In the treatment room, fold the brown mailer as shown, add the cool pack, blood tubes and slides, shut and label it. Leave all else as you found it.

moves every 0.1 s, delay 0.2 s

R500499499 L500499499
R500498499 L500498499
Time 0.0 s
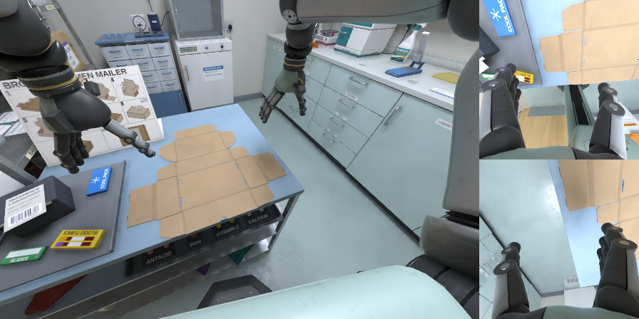C547 R539575375500600500402500482126t500425645i523574647m500574647r477574647e574499308 L430565311500600500599500517126t500576645i523426647m500426647r477426647e391487245 E490546

R501495499e498497502 L500495499e501495502
R501490498e499491502 L501490499e501490502
R500485498e499486502 L501485498e500485502
R500481499e498482502 L501481498e500482502
R500477499e497479501 L500476499e501479502
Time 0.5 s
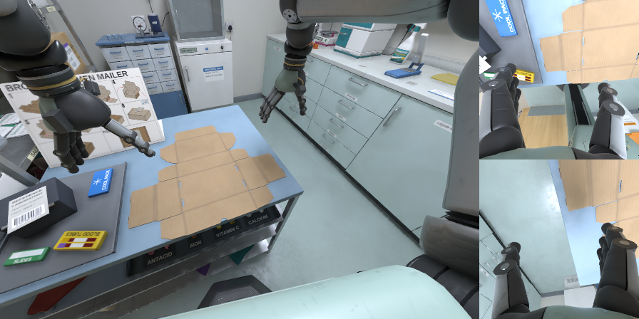C547 R539575375500600500402500482126t500425645i523574647m500574647r477574647e574500308 L430565311500600500599500517126t500576645i523426647m500426647r477426647e391488245 E490546

R501473499e496478500 L500473499e503477501
R501473499e495479500 L500473499e503477501
R500476498e496480501 L500476499e502479502
R500480498e498481502 L501480499e501480503
R500480499e498481502 L501481499e500480503
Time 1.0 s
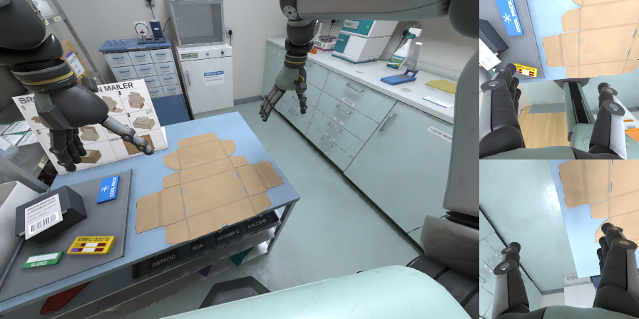C547 R539573375500600500402500482126t500425645i523574647m500574647r477574647e573499307 L430563311500600500599500517126t500576645i523426647m500426647r477426647e392487244 E490546

R500478499e497480502 L500479499e501479502
R500477499e497480501 L500478499e501479502
R500479499e498481502 L500479499e501480502
R500479499e497481502 L501479499e501480502
R500479499e498481502 L501479499e501480502
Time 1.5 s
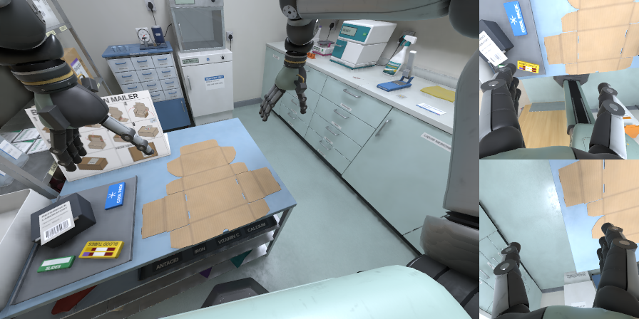C547 R539573375500600500402500482126t500425645i523574647m500574647r477574647e573499307 L430563311500600500599500517126t500576645i523426647m500426647r477426647e392487244 E490546

R501478498e498480501 L500478499e501479502
R501480498e498481501 L500479498e500480502
R500479499e497481502 L501479498e501480502
R500480499e498481502 L501480499e501480503
R500479499e498481502 L500480499e501480503
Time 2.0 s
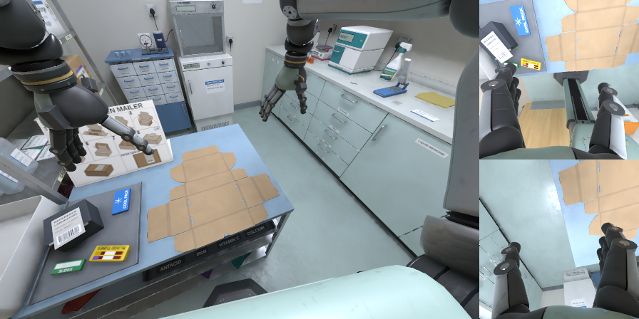C547 R539573375500600500402500482126t500425645i523574647m500574647r477574647e573498307 L430563311500600500599500517126t500576645i523426647m500426647r477426647e392486244 E490546

R501480498e498481502 L500480499e500480503
R501478498e497480501 L500478499e501479502
R501478498e497480501 L500478498e501479502
R500478499e497481502 L501479498e501479502
R500479499e497481502 L501479499e501479503
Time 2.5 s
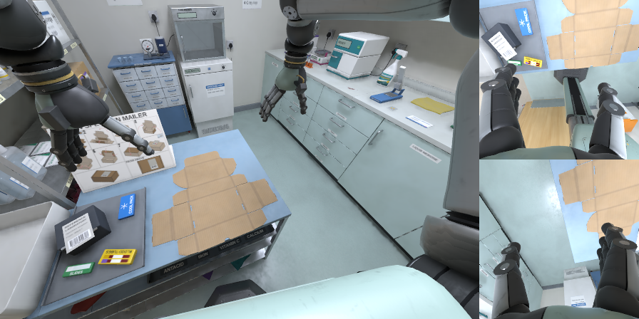C547 R539574375500600500402500482126t500425645i523574647m500574647r477574647e573499307 L430563311500600500599500517126t500576645i523426647m500426647r477426647e391488244 E490546

R500479499e497480502 L500478499e501479503
R500481498e498481502 L500480499e500480503
R500484498e500483503 L501485499e499482504
R501489498e500488503 L501490498e499487504
R501495499 L500494498e500494503
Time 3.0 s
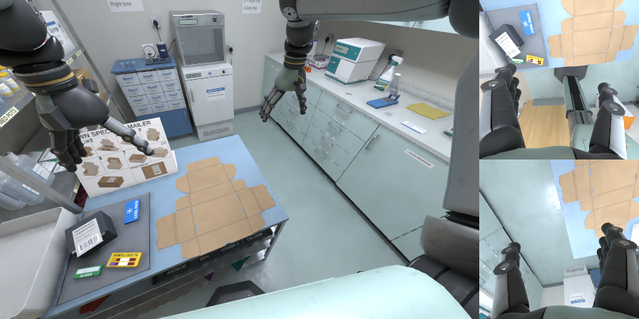C547 R539574375500600500402500482126t500425645i523574647m500574647r477574647e573499307 L430564311500600500599500517126t500576645i523426647m500426647r477426647e391488244 E490546

R501498499 Le501498502
hold
hold
hold
hold
B500495501
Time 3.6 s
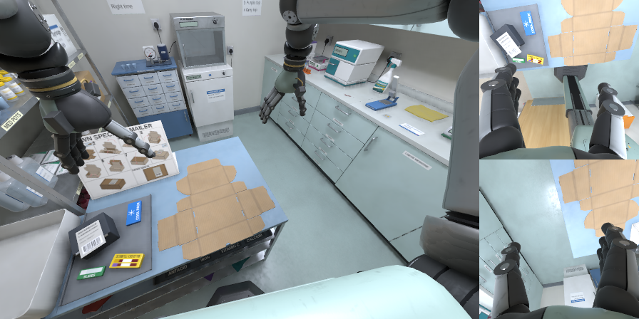C547 R539576375500600500402500482126t500425645i523574647m500574647r477574647e574499307 L430565311500600500599500517126t500576645i523426647m500426647r477426647e391487244 E490546

B500487503
B500477506
B499469508
B499461509
B499454511
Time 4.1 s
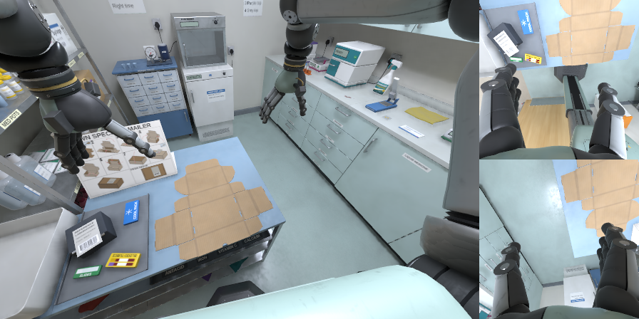C547 R539575375501600500402501482126t500425645i523574647m500574647r477574647e575499307 L431565311501600500599499517126t500576645i523426647m500426647r477426647e391487245 E490546

B500447513
B500442514
B500438515
B500435516
B500433517
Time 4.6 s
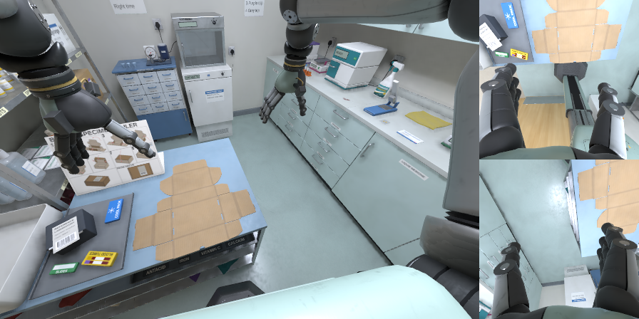C547 R539575375500600500402501482126t500425645i523574647m500574647r477574647e572499307 L430565311500600500599500517126t500576645i523426647m500426647r477426647e388487245 E490546

B499430517
L502499499 B499431517
B499432516
B500435516
B500439515
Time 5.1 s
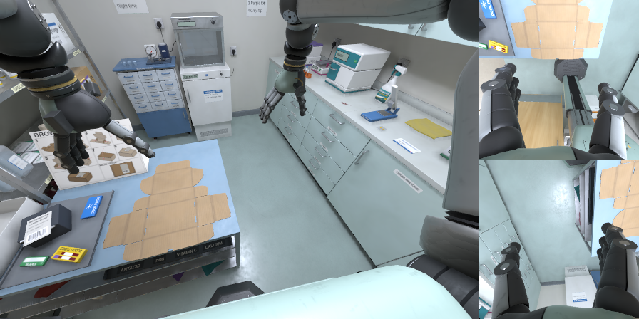C547 R539575375500600500402500482126t500425645i523574647m500574647r477574647e571499307 L430565311500600500599500517126t500576645i523426647m500426647r477426647e387487245 E490546

B500443514
B499449512
B499456511
B499462509
B500470508
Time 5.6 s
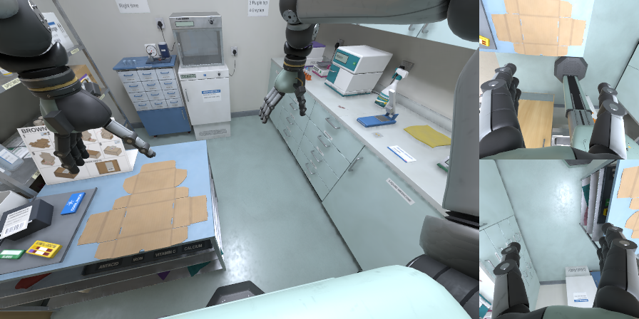C547 R538576375500600500402500482126t500425645i523574647m500574647r477574647e573499307 L430565311500600500599500517126t500576645i523426647m500426647r477426647e390487244 E490546

B500478506
B500487503
hold
hold
hold
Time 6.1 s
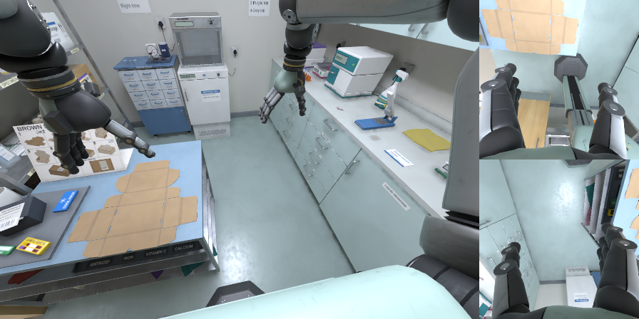C547 R538576375500600500402500482126t500425645i523574647m500574647r477574647e572499307 L430565311500600500599500517126t500576645i523426647m500426647r477426647e389487244 E490546

hold
hold
hold
hold
hold
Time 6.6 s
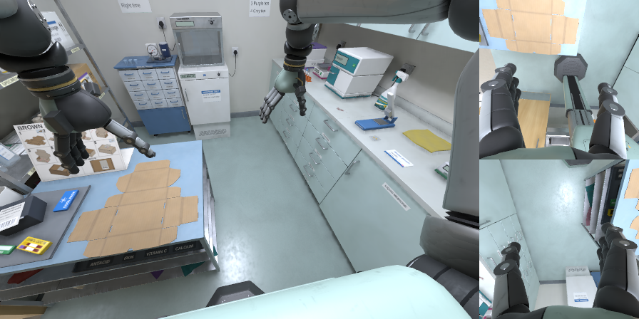C547 R539575375500600500402500482126t500425645i523574647m500574647r477574647e574499308 L430565311500600500599500517126t500576645i523426647m500426647r477426647e391487245 E490546

hold
hold
E511504
E533512
E554519
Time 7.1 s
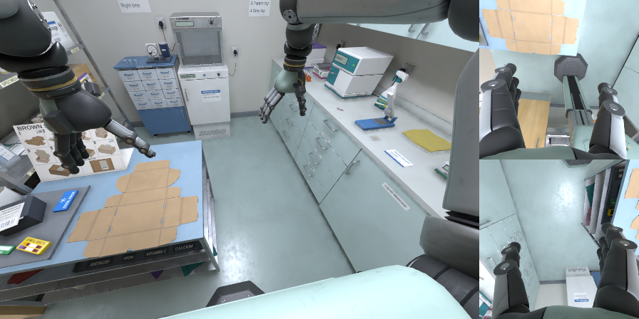C547 R539575375500600500402500482126t500425645i523574647m500574647r477574647e574499307 L430565311500600500599500517126t500576645i523426647m500426647r477426647e391487245 E490547

E559520
E543515
hold
hold
hold
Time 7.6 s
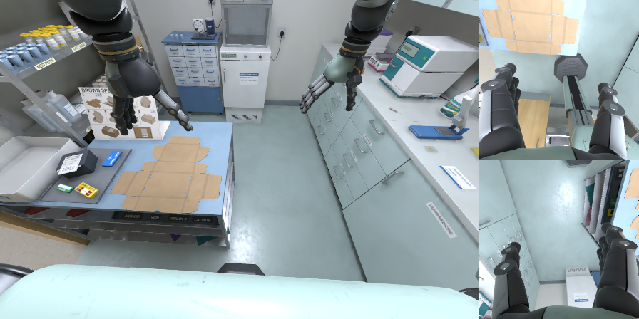C552 R572574363500600500400500506126t500425645i523574647m500574647r477574647e591497289 L452563326500600500600500493126t500576645i523426647m500426647r477426647e398485271 E504551

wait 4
Lt500504498i500495498m500495498r500495498
Lt500514492i500486493m500486493r500486493
Lt500522484i500479487m500479487r500479487
Lt500523482i500480487m500480487r500480487
Lt500518485i500483487m500483487r500483487
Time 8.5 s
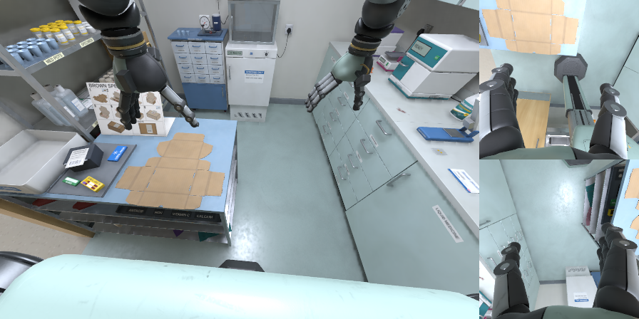C552 R575573361500600500400500508126t500425645i523574647m500574647r477574647e592497287 L454563327500600500600500491126t500582642i523419643m500419643r477419643e399485273 E505552

Li500489492m500489492r500489492
hold
hold
Lt500501499 B500501500
B500508500
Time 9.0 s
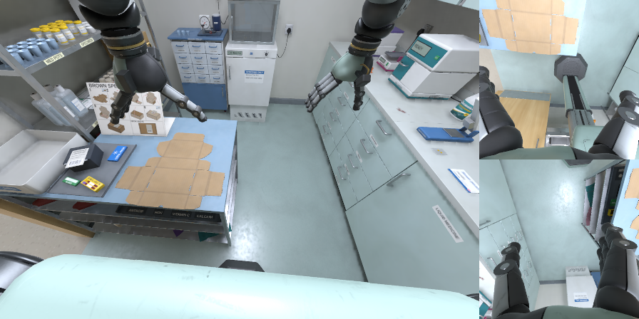C552 R575573361500600500400500508126t500425645i523574647m500574647r477574647e592497287 L454563327500600500600500491126t500602626i523398629m500398629r477398629e399485273 E505552

B500521500
B499536500
B499547500
B499554500
B499556500
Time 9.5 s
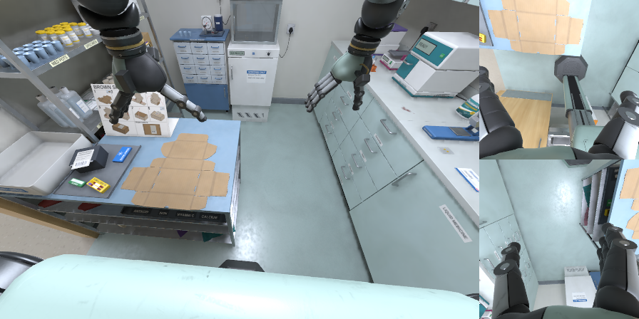C552 R574574362499600500400499508126t500425645i523574647m500574647r477574647e589497287 L453563327499600500600501491126t500602625i523397629m500397629r477397629e395485273 E505552

B498554500
B499546500
B499534500
B500519500
hold
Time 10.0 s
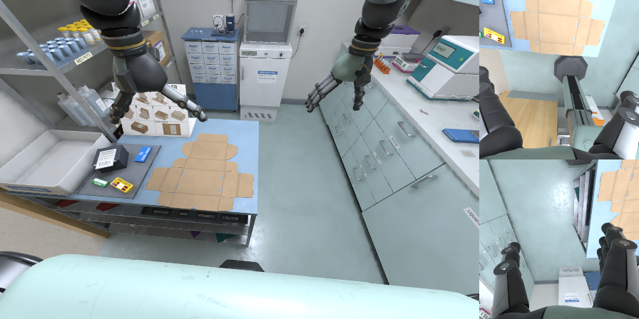C552 R575573361501600500400501508126t500425645i523574647m500574647r477574647e596497287 L454563327501600500600499491126t500602625i523397629m500397629r477397629e403485273 E505552

hold
hold
hold
hold
hold
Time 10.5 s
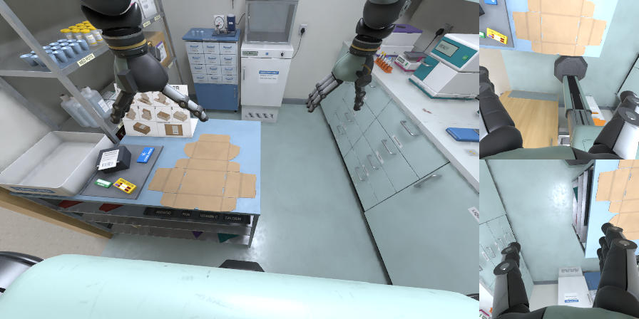C552 R575574361500600500400500508126t500425645i523574647m500574647r477574647e591497287 L454563327500600500600500491126t500602625i523397629m500397629r477397629e398485273 E505552

hold
hold
hold
L496512501504485499500t500498502i500501501m500501501r500501501
L488526505508470497500t500495504i500506503m500506503r500506503
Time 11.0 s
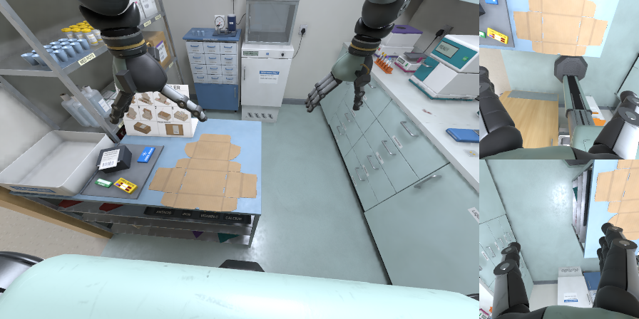C552 R575573361500600500400500508126t500425645i523574647m500574647r477574647e592497287 L454563327500600500600500491126t500602625i523397629m500397629r477397629e399485273 E505552

L483532507509465495500t500491507i500509505m500509505r500509505
L483531510509465493500t500489509i500512507m500512507r500512507
L485530519509465492500t500489509i500511507m500511507r500511507
L486530526508465492500t500490508i500505503m500505503r500505503e480532513
L486531528508465491500t500497503i500504503m500504503r500504503e481532511
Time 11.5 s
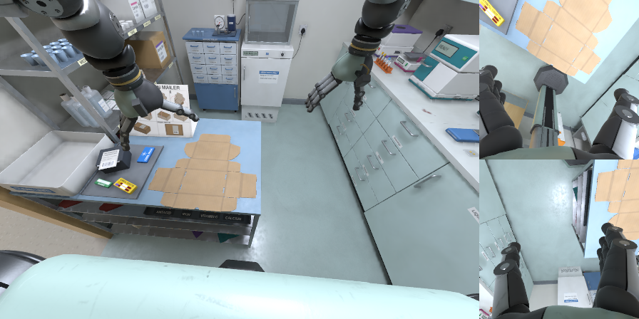C552 R575573361500600500400500508126t500425645i523574647m500574647r477574647e592497287 L448575331504599513592491538126t500596631i523406634m500406634r477406634e387496274 E505552

L484531526508465489500t500496503i500504503m500504503r500504503e481530505
L483530522507466488500t500498501i500503502m500503502r500503502e479534503
L481531519507466486500t500488506i500507504m500507504r500507504e478540501
L480531516507466485500t500499501i500501501m500501501r500501501e477543496
L480531514507467484500t500493504i500504502m500504502r500504502e478544492
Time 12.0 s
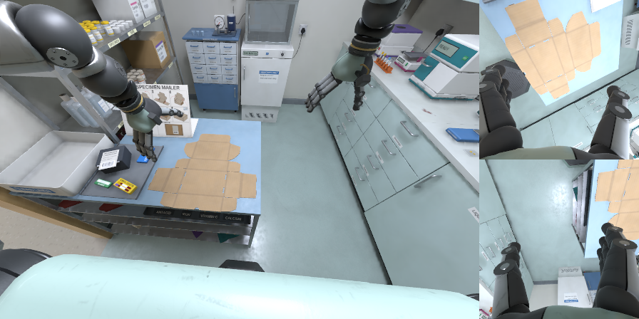C552 R575574361500600500400500508126t500425645i523574647m500574647r477574647e592497287 L438594347510594532541467585126t500587638i523414639m500414639r477414639e375513278 E505552

L481531511506468483500t500504498i500499499m500499499r500499499e480544488
L482531509506469482500t500502499e482540483
L482531505505469481500i500498499m500498499r500498499
L483530502505470479500t500502499
L485530499505470478500
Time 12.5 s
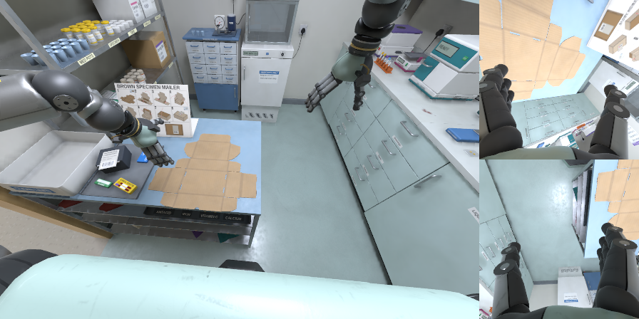C552 R575573361500600500400500508126t500425645i523574647m500574647r477574647e592497287 L428611355514586549473456586126t500585639i523416640m500416640r477416640e364536272 E505552

L486531496505471477500
L488531492504473476500
L491531489504474475500
L494532485504474474500
L496534483503476474500
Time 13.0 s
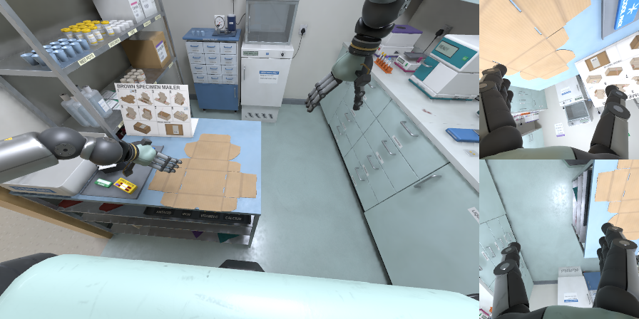C552 R575573361500600500400500508126t500425645i523574647m500574647r477574647e592497287 L420628354518575564418475552126t500586639i523415640m500415640r477415640e357552256 E505552

L499540483503481479500
L501546486502487485500
Re498501502 L501552491501493491500e506508532
L501552497e509517535
L503542498501500499500e508518528
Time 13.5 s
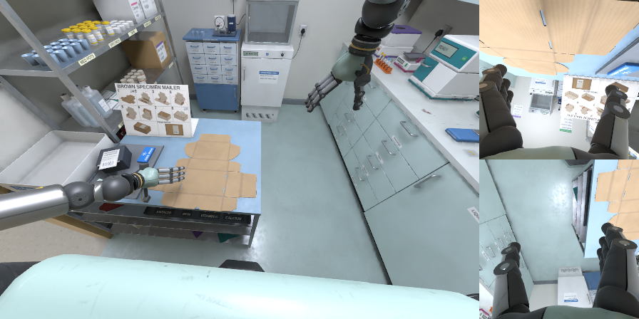C552 R575573362500600500400500508126t500425645i523574647m500574647r477574647e592497288 L417650347520565573402509519126t500586639i523415640m500415640r477415640e356557250 E505552

L503525497
hold
L501498497
hold
L503509497
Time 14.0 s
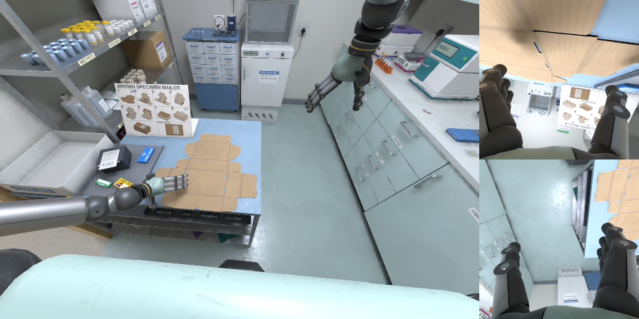C552 R575574361500600500400500508126t500425645i523574647m500574647r477574647e592497287 L418663347521564574402510518126t500586639i523415640m500415640r477415640e359562259 E505552

L504520496499501500500
L504522495e505514510
L503516497e505512509
L502511497e504508508
L502506499
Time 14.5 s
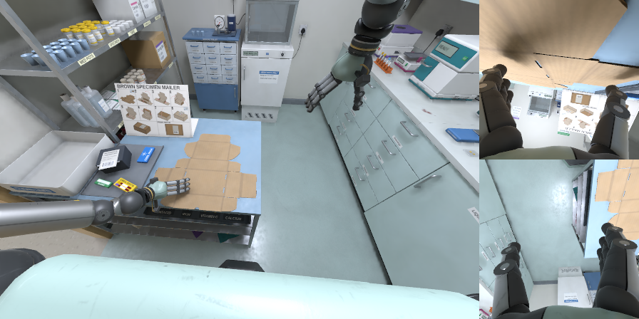C552 R575574362500600500400500508126t500425645i523574647m500574647r477574647e592497287 L419670345521565573402511519126t500586639i523415640m500415640r477415640e360565262 E505552

L501504499
hold
L500501499
hold
R500501499500500501500
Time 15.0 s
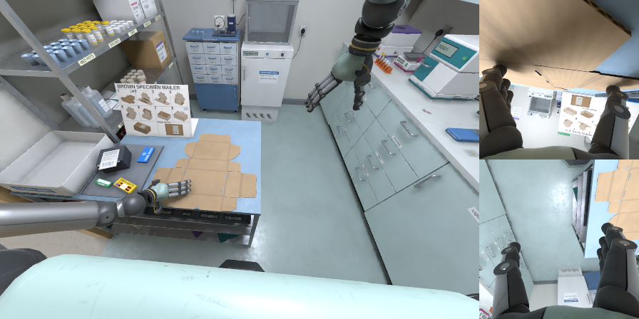C552 R575573362500600500400500508126t500425645i523574647m500574647r477574647e592497288 L419672346521564574402510519126t500587638i523415640m500415640r477415640e361568265 E505552

R498515498503501511500 L500502499
R496534497506502523500 L501503498i500501501
R499545496507503531500 L510504494t500499501
R499547496507504533500 L522503490
R497547495507504533500 L528503486
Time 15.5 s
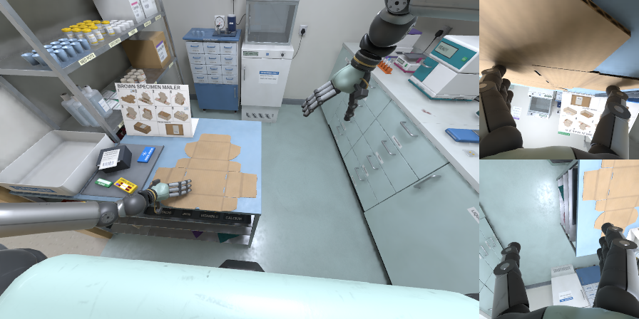C552 R573583361479598505403479509126t500425645i523574647m500574647r477574647e606504285 L420673346521564574402510519126t500587638i523414640m500415640r477415640e362568265 E505552

R496547495507504533500e547563471 L529503485t500497502
R496547496507503534500e536561473 L528503485t500496502
R496548496507503534500 L529503485
R497545496506503531500 L527503487t500495502
R498540496505502528500 L525503488
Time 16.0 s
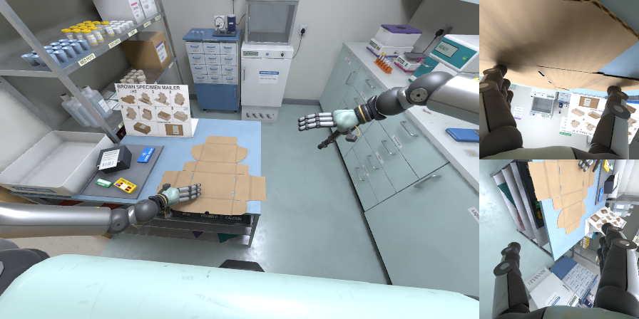C552 R569608360428567518433426508126t500425645i523574647m500574647r477574647e633536272 L433673340521564574402510518126t500588638i523415640m500415640r477415640e363573269 E505552

R497537497505502526500 L522503488
R496536497504502524500 L520504488t500497501
R495535497504501523500 L520504489t500496502i500502501m500501501r500501501
R495537498504501521500 L521504489500501500500t500493504i500505502m500504502r500504502
R492545501503501519500 L524503488t500487507i500507503m500506503r500506503e514516514
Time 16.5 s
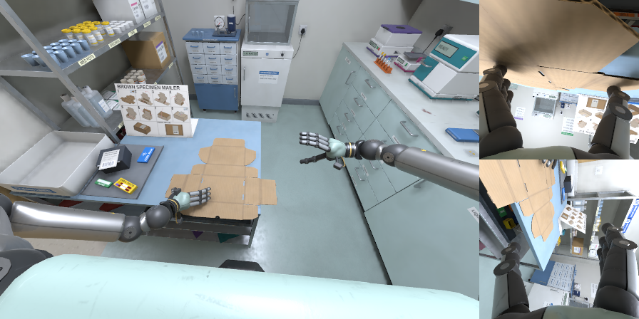C552 R567628359406524524476403503126t500425645i523574647m500574647r477574647e636565268 L445673335521564574402510518126t500588637i523415640m500415640r477415640e367579274 E505552

R490551503502501516500 L528504486t500484508i500508504m500508503r500508503
R488550505501501510500 L529504486t500486507i500506503m500505502r500505502
R487544507501501504500e449544519 L528505485t500490505i500504502
R488536508e449533521 L526506486t500494503i500501500m500499500r500499500
R489532507500500500500e449524522 L523506487t500498501i500499499m500497499r500497499
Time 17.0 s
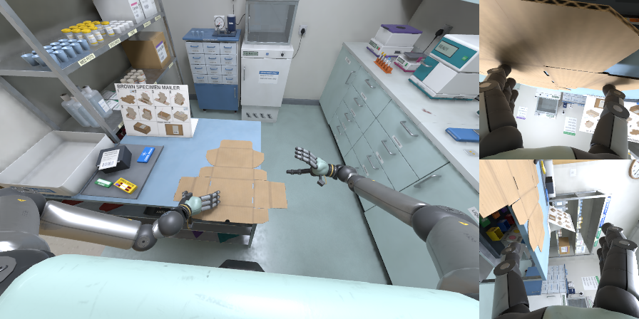C552 R562652361403497525503400499126t500425645i523574647m500574647r477574647e618598273 L458672329521564574402511518126t500581641i523421643m500423643r477423643e374587279 E505552

R492524506e455515521 L523506487t500499500i500497499m500496498r500496498
R495512503e474507513 L526506486t500501500i500497499m500496498r500496498
L523505487
L514505491t500499501i500499500m500497499r500497499
Lt500498501i500499499
